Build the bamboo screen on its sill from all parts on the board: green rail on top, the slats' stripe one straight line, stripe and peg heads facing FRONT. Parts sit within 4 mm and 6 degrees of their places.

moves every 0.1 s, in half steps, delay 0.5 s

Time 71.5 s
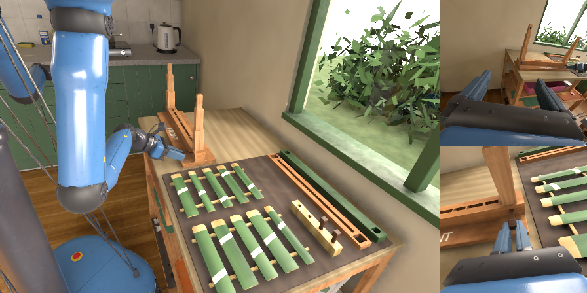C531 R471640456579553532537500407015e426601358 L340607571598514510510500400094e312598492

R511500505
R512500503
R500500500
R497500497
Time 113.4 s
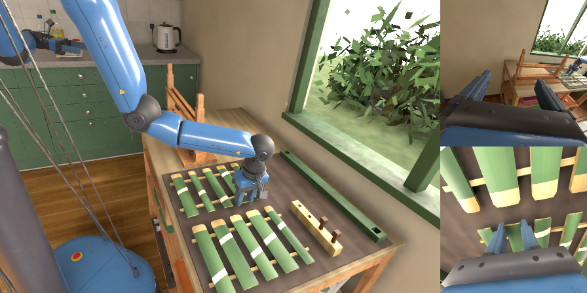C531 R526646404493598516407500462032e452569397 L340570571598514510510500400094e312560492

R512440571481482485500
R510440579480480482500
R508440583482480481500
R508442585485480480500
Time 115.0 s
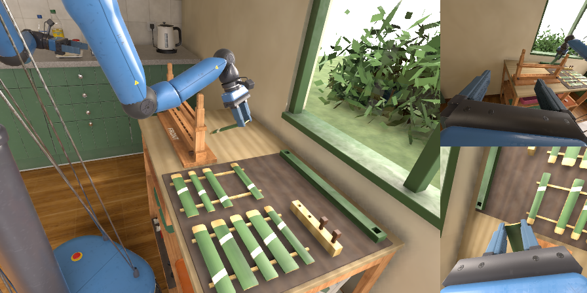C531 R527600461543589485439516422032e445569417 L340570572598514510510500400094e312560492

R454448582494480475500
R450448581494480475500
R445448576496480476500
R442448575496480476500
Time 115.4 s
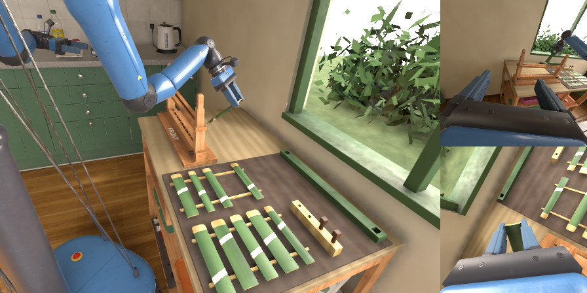C531 R520588480561578488456520412032e443568424 L340570571598514510510500400094e312560492

R439450571496482476500
R435452571496480476500
R431452570496480476500
R430454567496480476500
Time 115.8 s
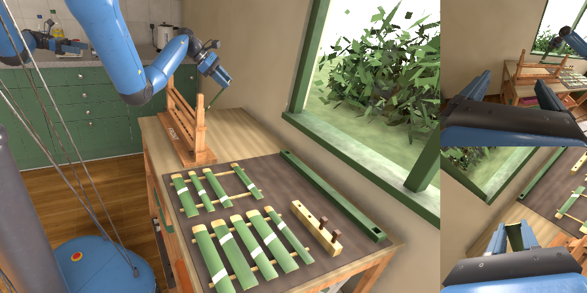C531 R510577499576564495475522406032e438566432 L340570571598514510510500400094e312560492

R426458565496480476500
R422460565495480478500
R420462565494480480500
R418468564493480481500
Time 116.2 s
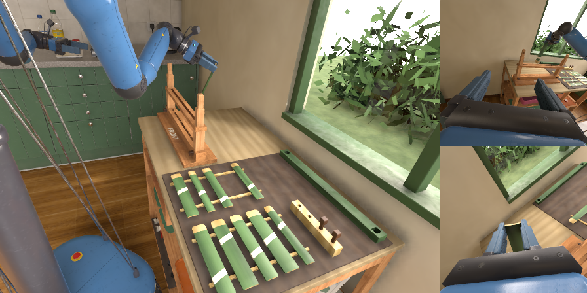C531 R496565515587549505493522403032e432564438 L340570571598514510510500400094e312560492

R416474563491480481500
R415478562490480482500
R419486558491480487500
R428492551492482490500
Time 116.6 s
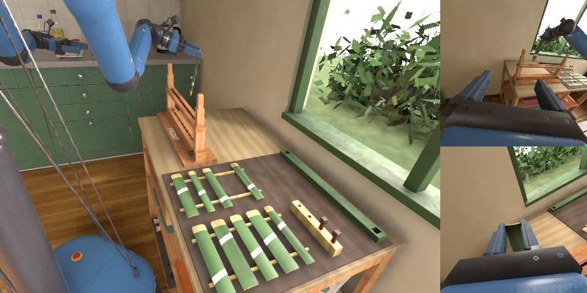C531 R479556531593533517512517402032e425561444 L340570571598514510510500400094e312560492

R448496538493486492500
R470498523495490498500
R487500509
R497498501500500500500
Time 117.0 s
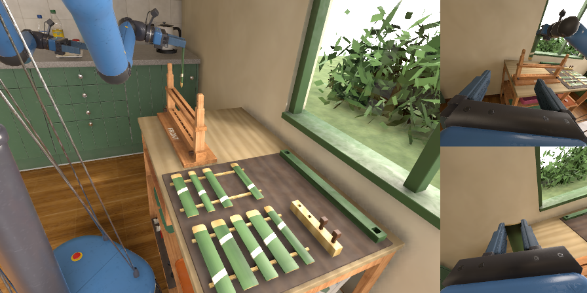C531 R461550545593521529528508404032e418556451 L340570571598514510510500400094e312560492

hold
hold
R500500500 L500502500
R500510500e500510500 L500510500e500510500
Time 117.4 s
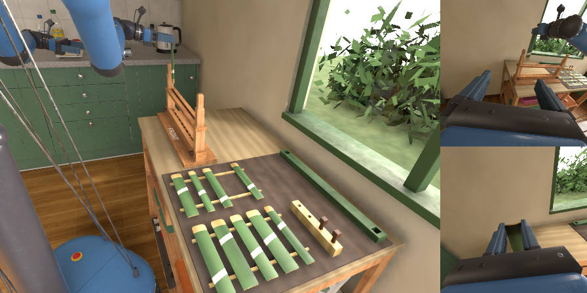C531 R448549554591517538539500408032e413553454 L340570572599514510510500400094e312560492

R500524500e501524498 L501522498e500524500
R501530498e501532498 L501530498e500532500
R500524500e500528500 L500526500e500528500
R500512500
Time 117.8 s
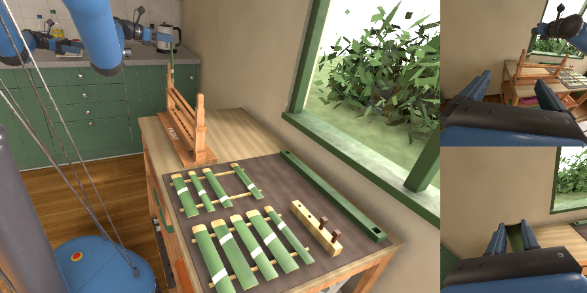C531 R448548554591517538539500408032e412553455 L340570571598514510510500400094e312560492

hold
hold
hold
hold
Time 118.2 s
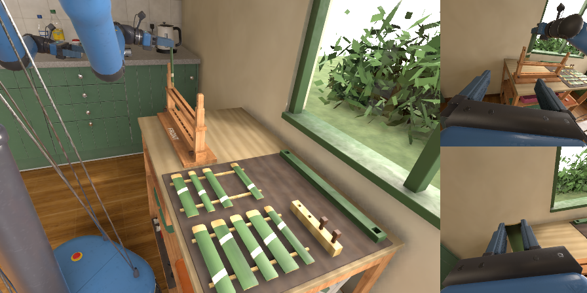C531 R448554554591517538539500408032e412557455 L340575571599514509510500400094e312565492

R500506500
R500512500
R501518498
R501524498
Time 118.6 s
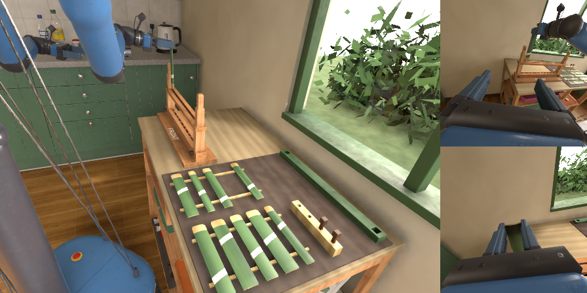C531 R448555554591517538539500408032e412559455 L340576571599514510510500400094e312566492

R501534498
R500546500
R500558500
R500568500
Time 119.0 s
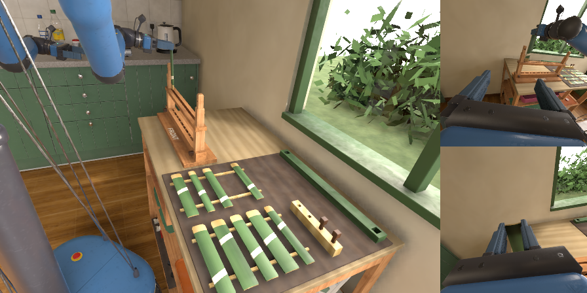C531 R448556554591517538539500408032e413559455 L340576571598514510510500400094e312566492

R500570500
R500564500
R500548500
R501534498
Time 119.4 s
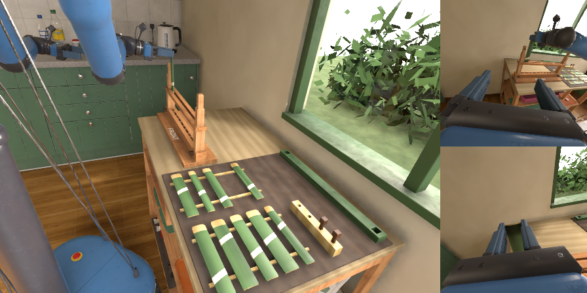C531 R448565554591517538539500408032e413560454 L340576571598514510510500400094e312566492

R501528498
R500526500
R500524500
R498524499
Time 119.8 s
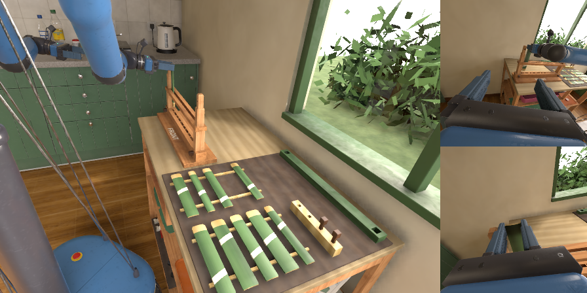C531 R448580554591517538539500408032e413559454 L340576571598514510510500400094e312566492

R500520500
R500512500
R500504500
hold
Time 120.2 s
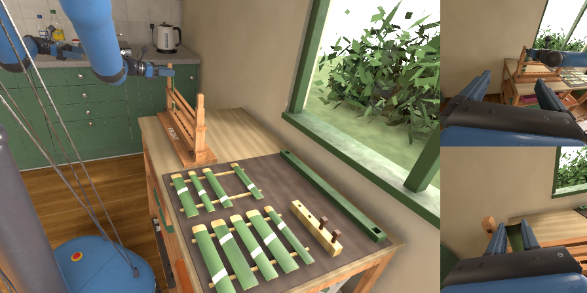C531 R448586554591517538539501408032e412558455 L340576571598514510510500400094e312566492

hold
R501500498500500500510
R501500498500500500504
hold
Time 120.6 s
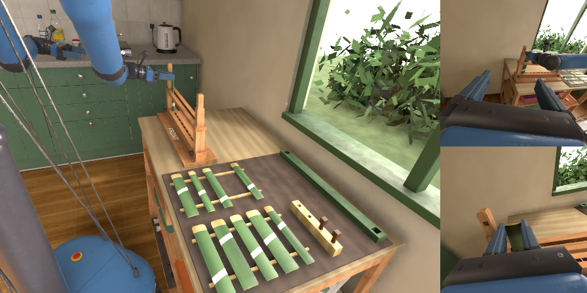C531 R448590554591517538539500408032e412557457 L340576571598514510510500400094e312566492

hold
hold
hold
hold
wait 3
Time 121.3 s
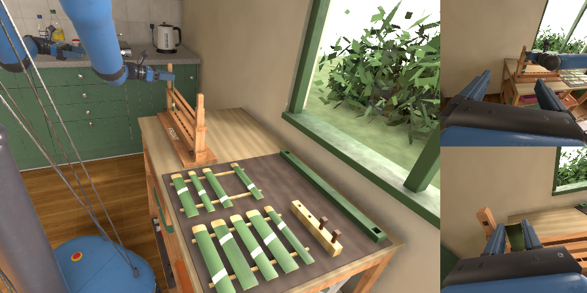C531 R448590554591517538539500408041e412557457 L340576571598514510510500400094e312566492

hold
R495498498
R489498495
R485496489502500501500
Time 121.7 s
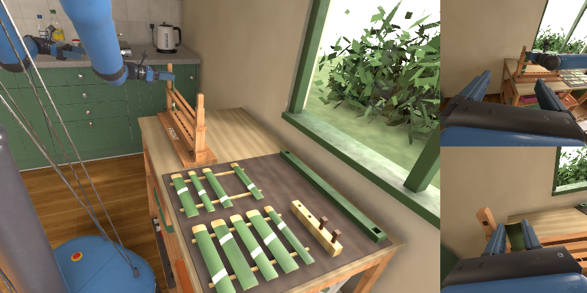C531 R448591554591517538539500408036e412557457 L340576571598514510510500400094e312566492

R481492483503500503500
R487488470505502509500
R498484457508504512500
R514478445510506516500
R529474436513506519500
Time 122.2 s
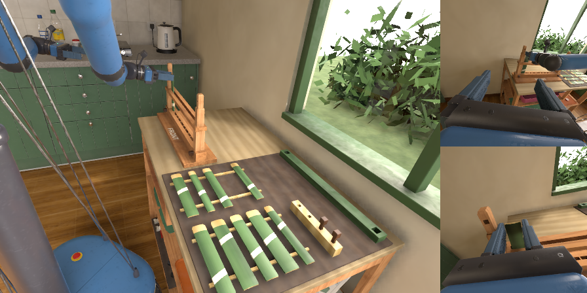C531 R447590553591517538539500408036e412557456 L340576571598514510510500400094e312566492

R542474431513506524500
R553472427513508524500
R558472425514508522500
R564474426514506522500
